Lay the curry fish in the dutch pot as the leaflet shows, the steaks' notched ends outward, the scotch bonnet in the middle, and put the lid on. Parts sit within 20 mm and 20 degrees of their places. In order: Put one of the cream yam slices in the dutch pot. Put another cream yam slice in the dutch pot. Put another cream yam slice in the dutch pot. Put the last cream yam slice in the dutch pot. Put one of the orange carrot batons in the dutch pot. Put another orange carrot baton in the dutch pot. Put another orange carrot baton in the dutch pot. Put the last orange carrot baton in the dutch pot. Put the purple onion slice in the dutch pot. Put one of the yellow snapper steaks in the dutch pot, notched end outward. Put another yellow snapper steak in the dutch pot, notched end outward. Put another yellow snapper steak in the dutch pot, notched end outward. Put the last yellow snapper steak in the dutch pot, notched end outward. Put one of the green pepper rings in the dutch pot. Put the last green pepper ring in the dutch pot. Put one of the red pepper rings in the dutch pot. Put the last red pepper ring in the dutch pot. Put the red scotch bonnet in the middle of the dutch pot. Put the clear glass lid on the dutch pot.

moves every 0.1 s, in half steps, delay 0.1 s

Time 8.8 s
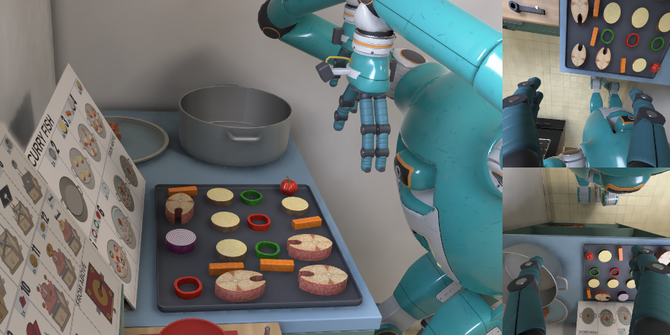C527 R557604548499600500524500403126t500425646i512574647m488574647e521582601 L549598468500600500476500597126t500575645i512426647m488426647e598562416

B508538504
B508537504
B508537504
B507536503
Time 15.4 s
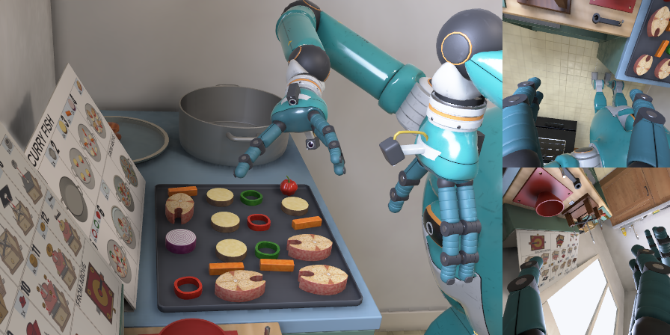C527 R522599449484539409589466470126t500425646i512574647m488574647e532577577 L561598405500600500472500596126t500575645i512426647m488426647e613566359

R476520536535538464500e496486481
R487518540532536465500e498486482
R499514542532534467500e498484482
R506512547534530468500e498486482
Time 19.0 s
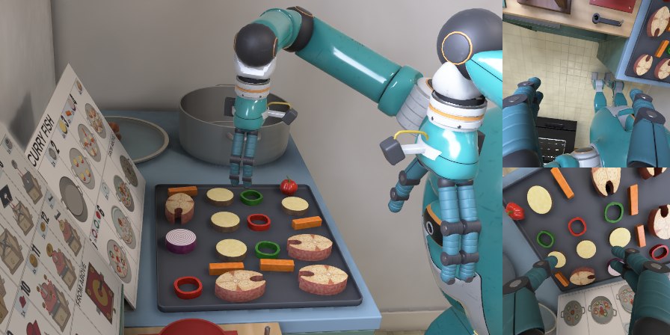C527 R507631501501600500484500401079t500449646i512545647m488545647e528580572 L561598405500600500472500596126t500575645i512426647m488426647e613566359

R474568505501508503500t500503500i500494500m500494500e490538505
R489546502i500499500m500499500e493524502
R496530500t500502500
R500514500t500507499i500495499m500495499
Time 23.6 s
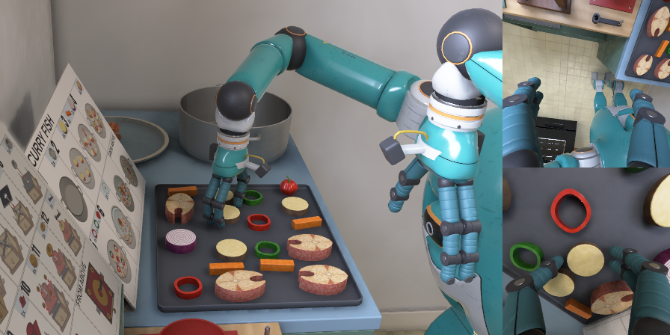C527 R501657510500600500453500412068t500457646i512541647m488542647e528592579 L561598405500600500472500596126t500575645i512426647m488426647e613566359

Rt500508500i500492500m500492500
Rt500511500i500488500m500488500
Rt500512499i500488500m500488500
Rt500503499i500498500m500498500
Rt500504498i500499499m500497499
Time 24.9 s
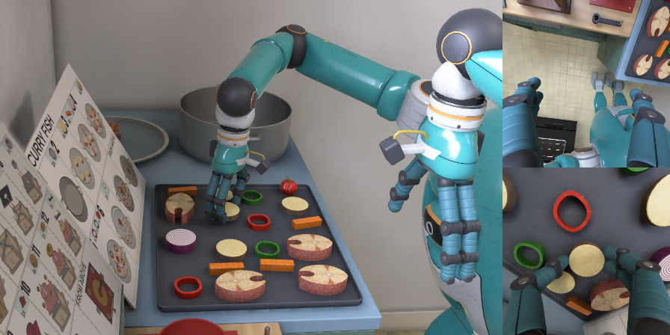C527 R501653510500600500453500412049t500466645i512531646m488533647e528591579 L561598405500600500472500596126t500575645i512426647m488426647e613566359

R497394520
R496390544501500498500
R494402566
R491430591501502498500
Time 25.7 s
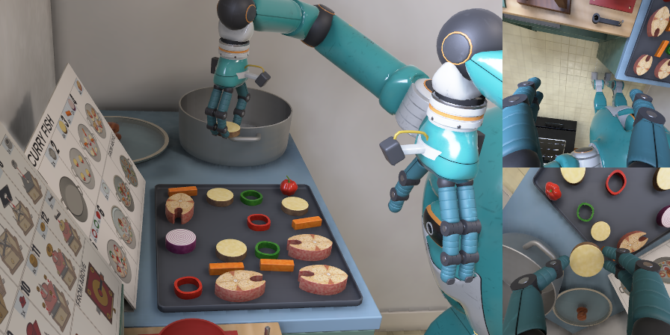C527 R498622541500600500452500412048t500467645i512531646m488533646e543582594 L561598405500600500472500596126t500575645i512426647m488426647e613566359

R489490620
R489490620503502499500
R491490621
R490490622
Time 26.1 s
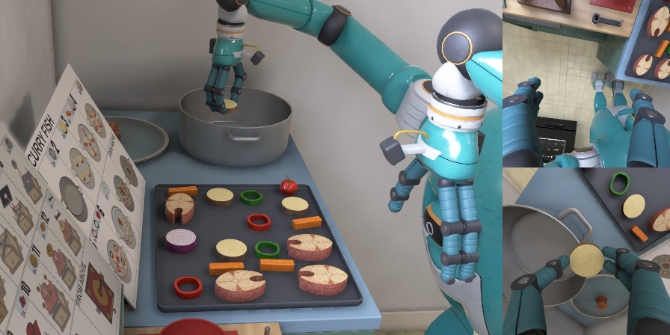C527 R495620567500600500452501412048t500467645i512531646m488533646e554584604 L561598405500600500472500596126t500575645i512426647m488426647e613566359

R490490622500500500500t500504500i500497499m500496499
R490494622
R490498616
R492500595
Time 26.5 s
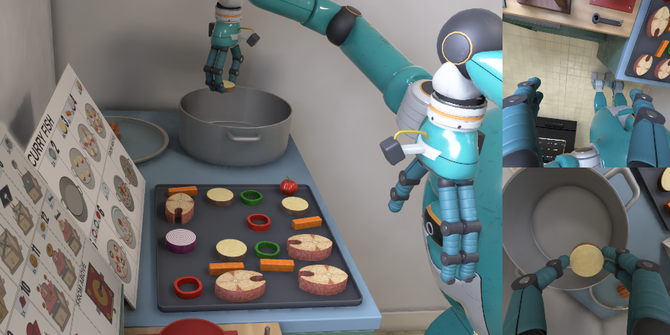C527 R492618594500600500451500413047t500467645i512530646m488532646e560585608 L561598405500600500472500596126t500575645i512426647m488426647e613566359

R495504571
R497508542
R499510521
hold
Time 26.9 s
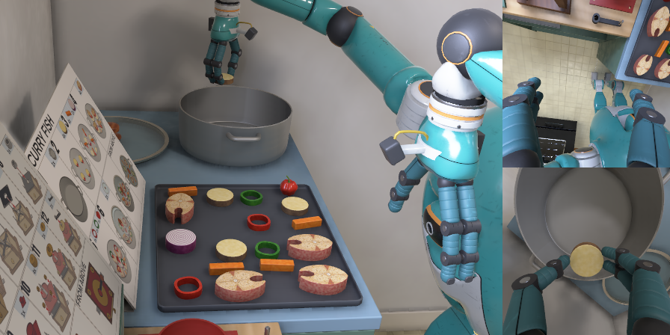C527 R491619607500600500452500412047t500467645i512530646m488532646e562585609 L561598405500600500472500596126t500575645i512426647m488426647e613566359

hold
hold
R486512510500502500500
R471532519
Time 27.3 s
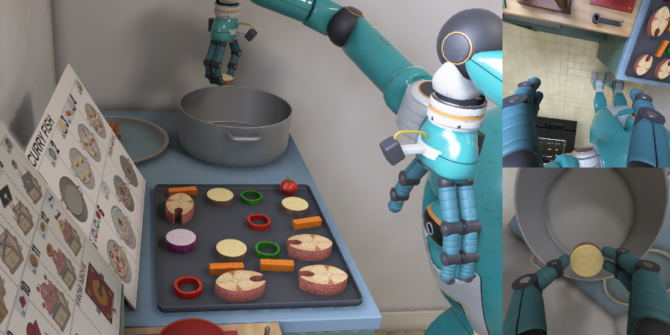C527 R491620608500600501451500413046t500467645i512530646m488532646e562585609 L561598405500600500472500596126t500575645i512426647m488426647e613566359

R468560522
R471584521
R482598513500500500500
R494600504
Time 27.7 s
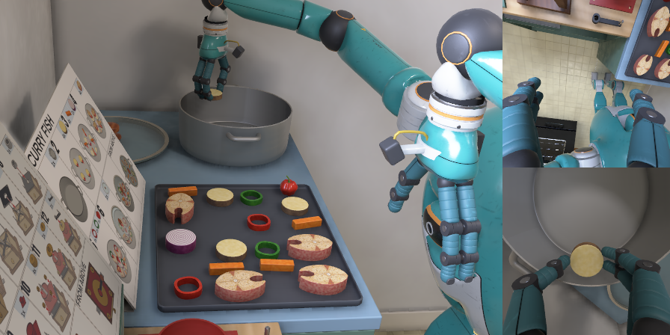C527 R484635612500600500451501413046t500468645i512530646m488532646e558587607 L561598405500600500472500596126t500575645i512426647m488426647e613566359

R501586503
R502566501
R502548501
R501534498
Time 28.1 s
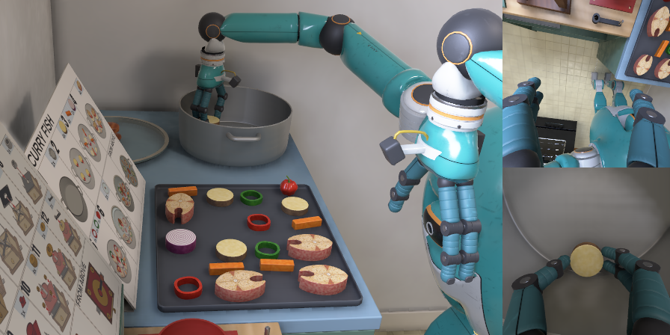C527 R484652613501600500450501413046t500468645i512530646m488532646e558590608 L561598405500600500472500596126t500575645i512426647m488426647e613566359

R500522500
R500514500
hold
hold
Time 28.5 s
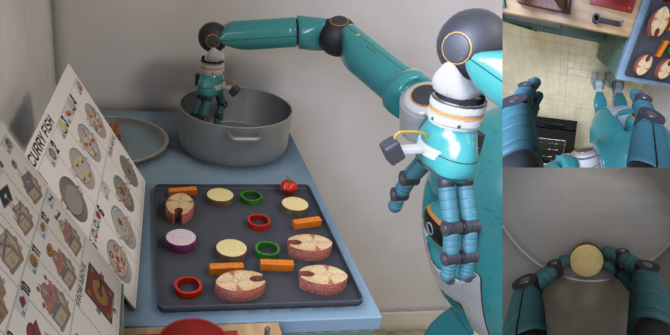C527 R484657613500600500450500413046t500468645i512530646m488532646e558591608 L561598405500600500472500596126t500575645i512426647m488426647e613566359

hold
Rt500502500i500499500m500498500
R500498500t500499500i500500501m500499500
R500496500t500498500i500502500m500502500
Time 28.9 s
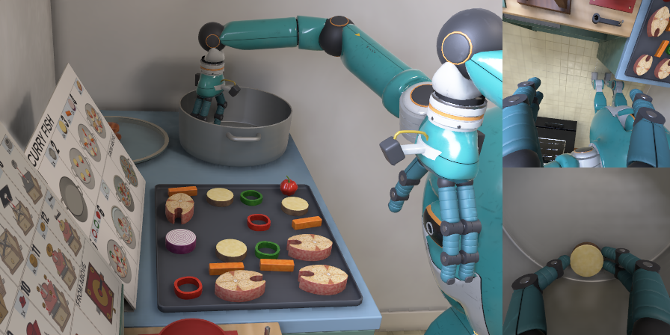C527 R484656613500600500450500413047t500467646i512530646m488532646e558591608 L561598405500600500472500596126t500575645i512426647m488426647e613566359

R500492500t500497500i500503500m500503500
R500478500t500496500i500504500m500504500
R501458498498500499500t500492500i500509500m500508500
R507428488i500509500
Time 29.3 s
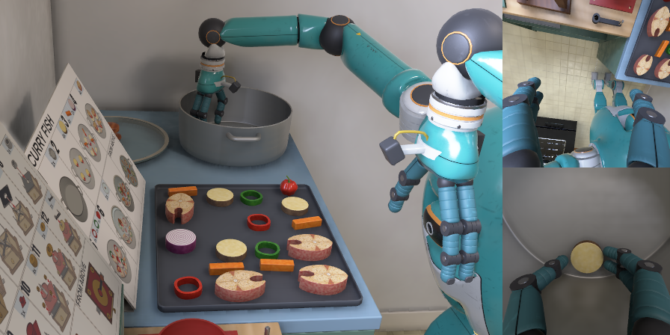C527 R484653612500600500450500413054t500464646i512533646m488535646e558590609 L561598405500600500472500596126t500575645i512426647m488426647e613566359

R515408471t500495500
R529412447m500503500
R540428428499500497500
R548450413497498497500t500499500
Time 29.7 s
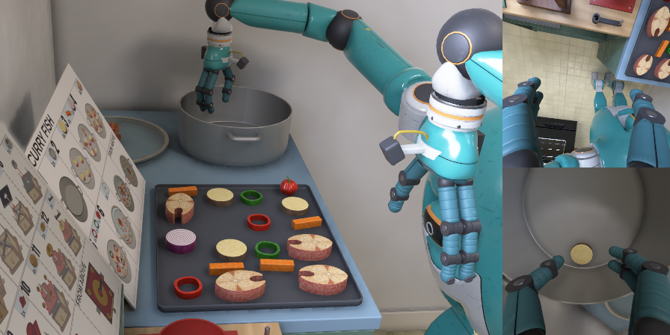C527 R489635604500600500451500413066t500458646i512541646m488541646e561587609 L561598405500600500472500596126t500575645i512426647m488426647e613566359

R551468404497498497500
R555482401498500495500
R555490399
R555494399497498497500
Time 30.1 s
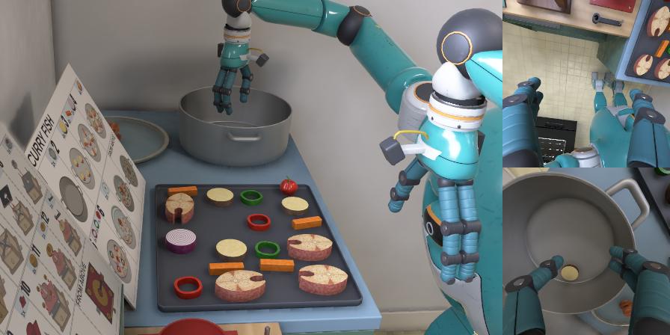C527 R501628584503600499451500413067t500457646i512541646m488542646e567585611 L561598405500600500472500596126t500575645i512426647m488426647e613566359

R555498399495498496500
R556500397
R554502396495498496500
R554504396496498494500
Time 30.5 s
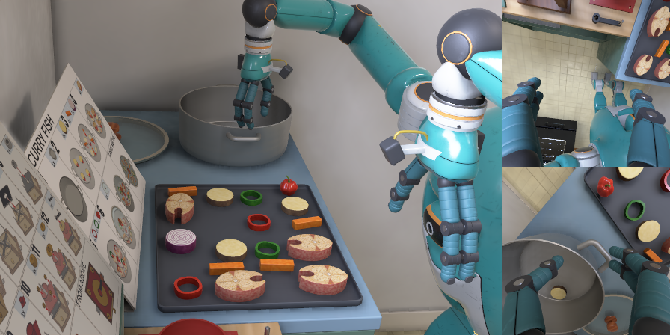C527 R514628562504600497452500412067t500457646i512541646m488542646e567584611 L561598405500600500472500596126t500575645i512426647m488426647e613566359

R555506399
R556510397497500497500e457500477
R555518401e453496472
R552530402497498497500e445498464
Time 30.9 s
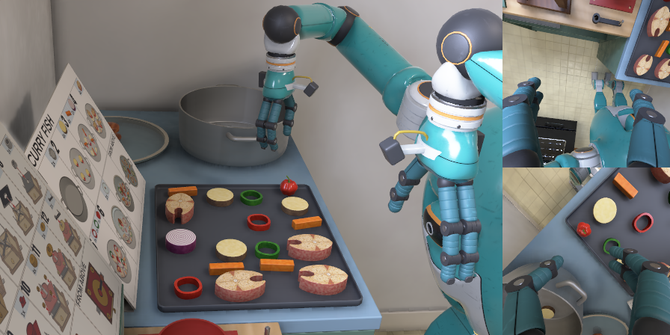C527 R526629540507600496453500412068t500457646i512541646m488542646e559585607 L561598405500600500472500596126t500575645i512426647m488426647e613566359

R548546413
R535556436
R521556461
R510544485
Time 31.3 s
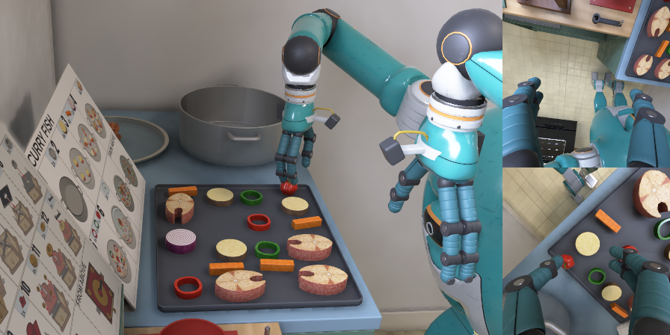C527 R535640524509600496454500411068t500457646i512541646m488542646e547585599 L561598405500600500472500596126t500575645i512426647m488426647e613566359

R504530495498500499500
hold
R500504500
hold
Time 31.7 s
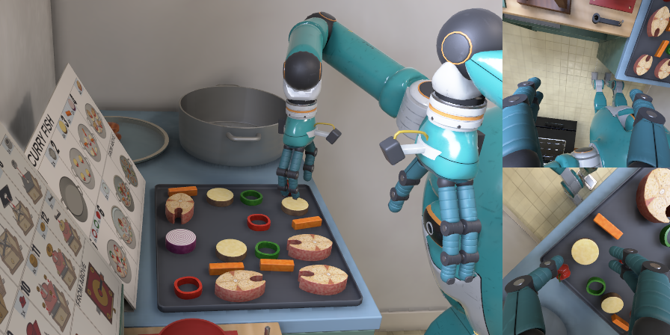C527 R536645522509599495453500411068t500457646i512541646m488542646e545587598 L561598405500600500472500596126t500575645i512426647m488426647e613566359

hold
R499518504
R499538504
R500544504
R501542503
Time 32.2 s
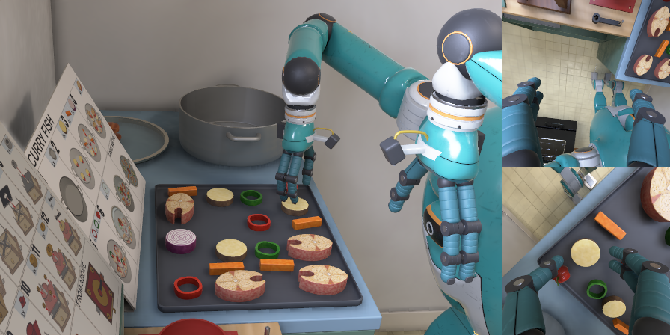C527 R536649523509599495453500412068t500457646i512541646m488542646e545589599 L561598405500600500472500596126t500575645i512426647m488426647e613566359

R502534501
R500522500
hold
R500504500
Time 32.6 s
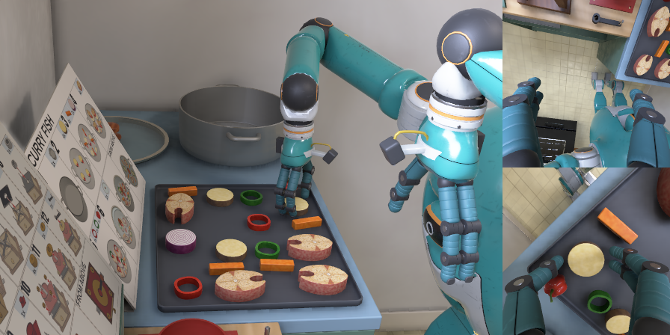C527 R536656523509599495453500412068t500457646i512541646m488542646e545591599 L561598405500600500472500596126t500575645i512426647m488426647e613566359

hold
R500500500
Rt500504500i500496501m500496501
Rt500512500i500488501m500488501
Rt500512500i500488500m500488500
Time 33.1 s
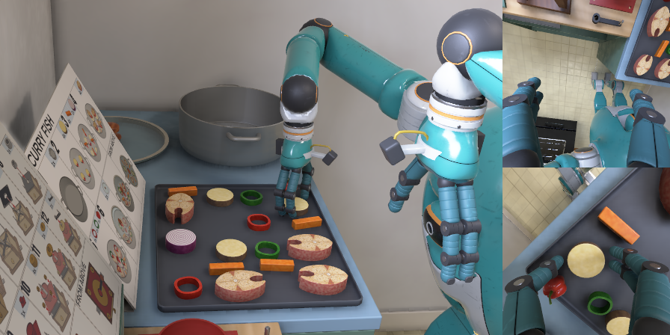C527 R536657523509599495453500412066t500458646i512541646m488541646e545591599 L561598405500600500472500596126t500575645i512426647m488426647e613566359

Rt500501500i500499500m500499500
Rt500503499i500499499m500497499
Rt500504499
Rt500505499i500496499m500496499
hold
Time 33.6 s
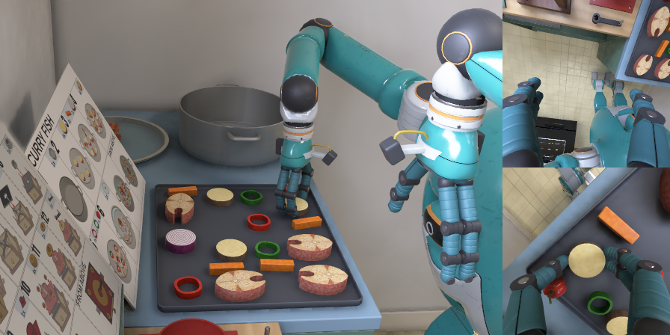C527 R536657523509599495453500412051t500465645i512533646m488534647e545591599 L561598405500600500472500596126t500575645i512426647m488426647e613566359

Rm500496500
Rt500504500
hold
R500496500
R500478500
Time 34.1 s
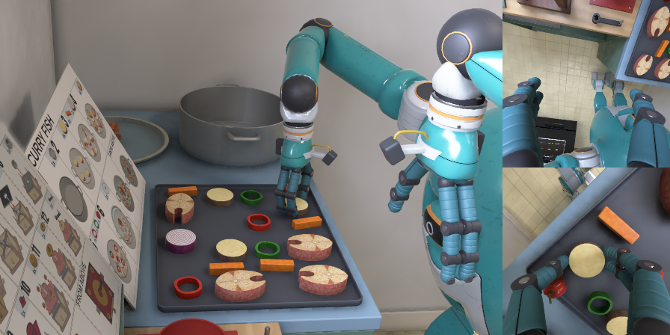C527 R536657523509599495453500412050t500466645i512532646m488533647e545591599 L561598405500600500472500596126t500575645i512426647m488426647e613566359

R497454507t500505499i500497500m500495499
R490432533
R482420559501500498500
R476422581
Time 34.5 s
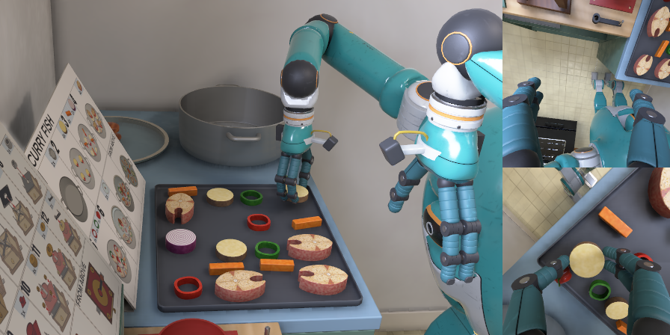C527 R535648526509599495453500412048t500467645i512531646m488533647e549588601 L561598405500600500472500596126t500575645i512426647m488426647e613566359

R472432592501502498500
R471440598
R471446600
R470452602
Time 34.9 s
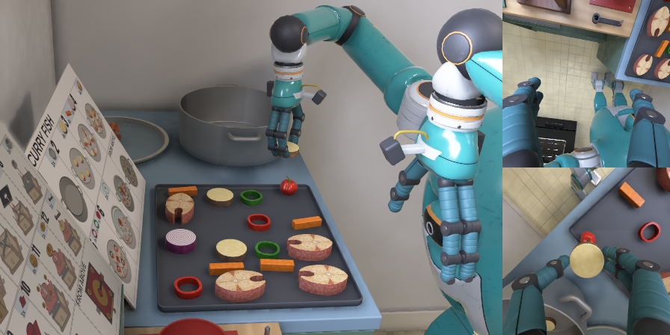C527 R529632546509599495453500412047t500467645i512531646m488532646e564584610 L561598405500600500472500596126t500575645i512426647m488426647e613566359

R469458604500502500500e543502516
R470472608
R470494608
R471532598503502499500i500497500
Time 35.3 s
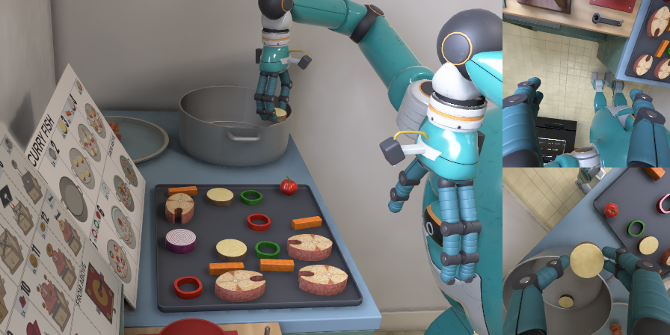C527 R522623568509599494452499412047t500468645i512531646m488532646e575584614 L561598405500600500472500596126t500575645i512426647m488426647e613566359

R474566584
R482594558
R491606535
R497596518
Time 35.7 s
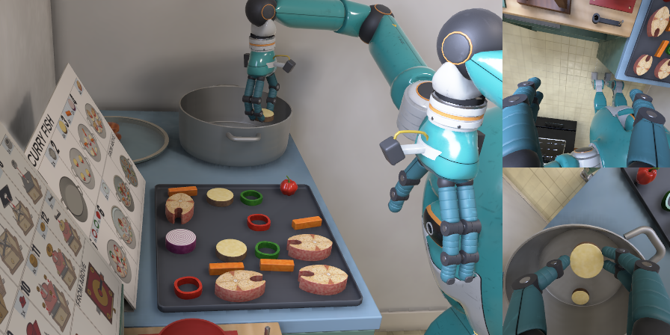C527 R516635586510599494451499413046t500468645i512530647m488532646e580584615 L561598405500600500472500596126t500575645i512426647m488426647e613566359

R500578506
R499556502
R500542500
R501526498
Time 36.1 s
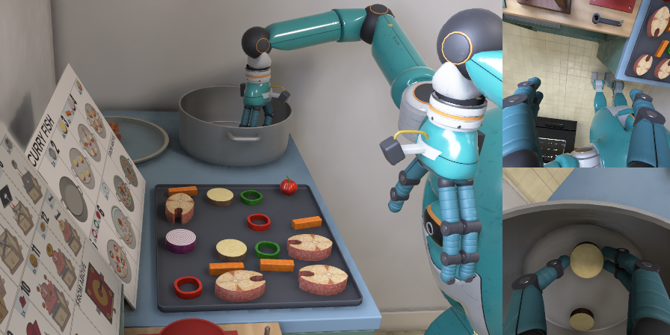C527 R516653589510599494451500413046t500468645i512530647m488532646e580584615 L561598405500600500472500596126t500575645i512426647m488426647e613566359

R501516498e497506501
R500506500e499508502
hold
hold
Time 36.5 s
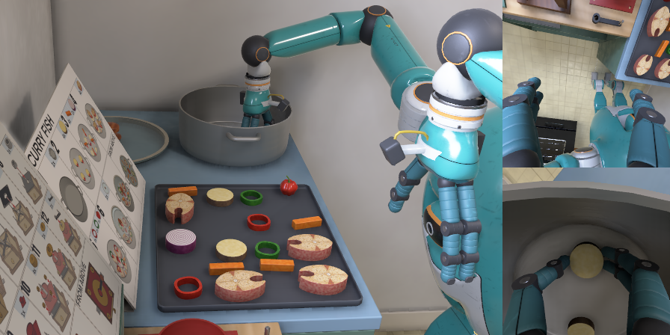C527 R516657589509599494451500413046t500468645i512530647m488531646e580584615 L561598405500600500472500596126t500575645i512426647m488426647e613566359

hold
Rt500502500i500499500m500498500
R500500500t500499500i500500501m500500501
R500498500t500498500i500502500m500502500
R500494500t500497500i500503500m500503500
R500476500t500496500i500504500m500504500
R498452499t500493500i500509500m500508500
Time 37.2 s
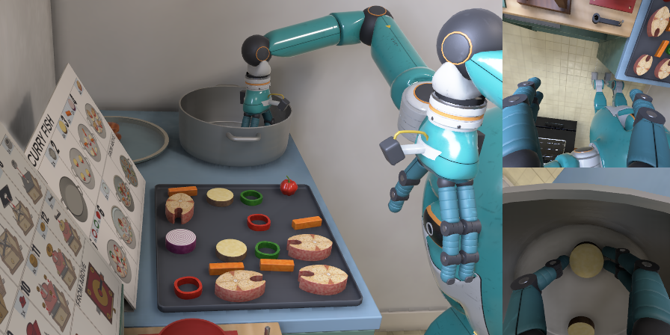C527 R516656589509599494451500413050t500466645i512532647m488533647e580585615 L561598405500600500472500596126t500575645i512426647m488426647e613566359

R496418494502502501500t500493500i500509500
R495392485502506501500m500506500
R489390466501508503500t500497500m500503500
R481406444503510503500
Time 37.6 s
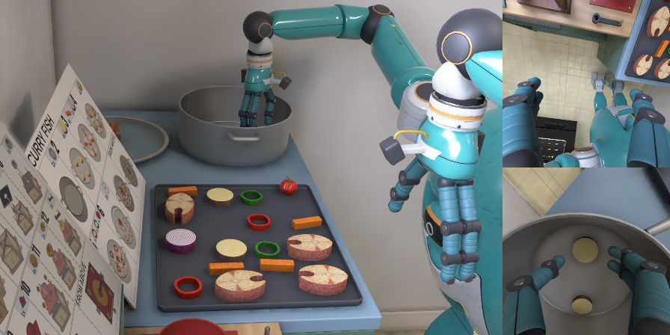C527 R515639587508600495449500414065t500459645i512540647m488540647e580584615 L561598405500600500472500596126t500575645i512426647m488426647e613566359

R472444415503510503500
R466480393503512503500
R461502383505512504500
R461510378504512506500
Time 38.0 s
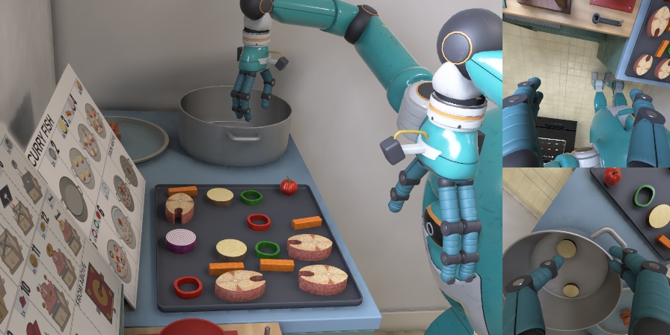C527 R510626570505600497443500418067t500457645i512541647m488542647e568584612 L561598405500600500472500596126t500575645i512426647m488426647e613566359

R463516379502512505500e410506449
R464522381502510505500e414500440
R465536388502510505500e419510437
R469552396502508505500e427518438
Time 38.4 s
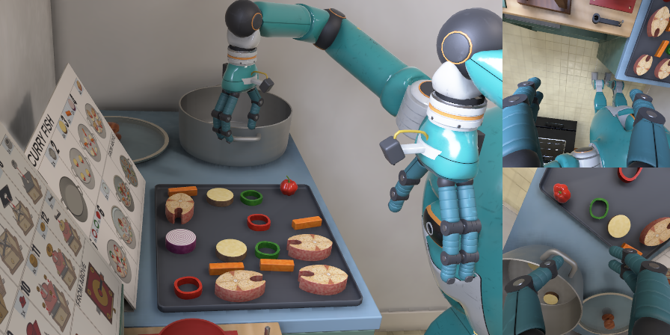C527 R502629544502600499436501423067t500457645i512541647m488542647e548586600 L561598405500600500472500596126t500575645i512426647m488426647e613566359

R477560425501506503500e451518456
R487560455
R494550481
R500532496
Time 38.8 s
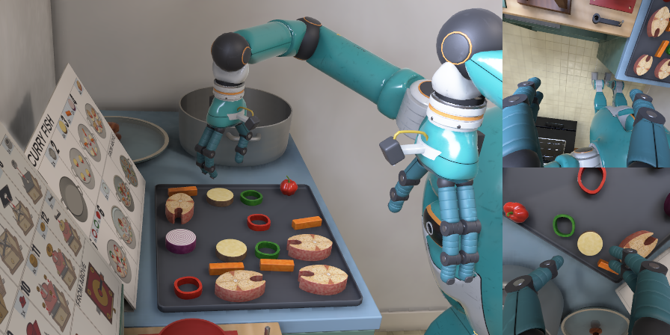C527 R497641527501600501432501427067t500457645i512541647m488542647e536590590 L561598405500600500472500596126t500575645i512426647m488426647e613566359

R500514500499500502500
hold
hold
R498518499
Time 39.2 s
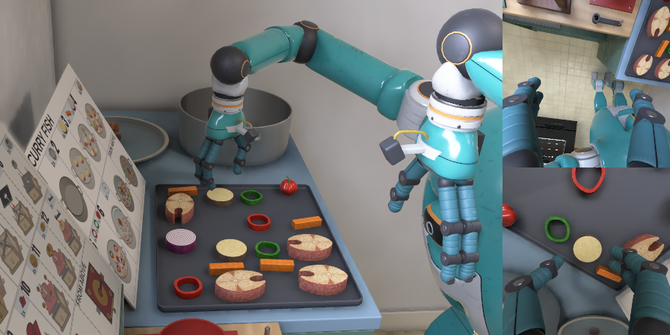C527 R497646526500600500432500427067t500457645i512541647m488542647e536591590 L561598405500600500472500596126t500575645i512426647m488426647e613566359

R498536499
R498544499
R498540499
R501532498
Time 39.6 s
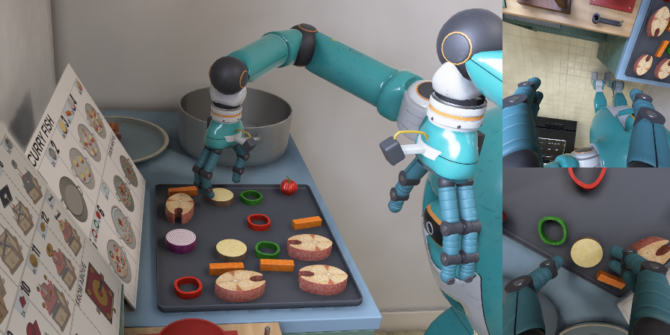C527 R497652526500600500432500427067t500457645i512541647m488542647e535593590 L561598405500600500472500596126t500575645i512426647m488426647e613566359

R501522498
R500512500
hold
hold
